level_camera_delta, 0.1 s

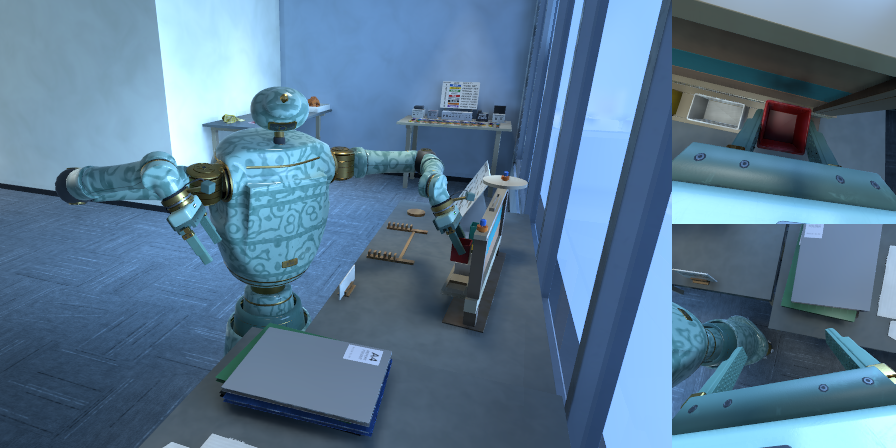R -289 434 991, 47 88 3, 7 0 -100, 110. L 395 541 1273, 48 86 -20, -41 1 -91, 53. Base. Camera 744, 1 35 94, 100 -2 0

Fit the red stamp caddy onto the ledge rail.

R500500500 L499533499500500500490 B500500500
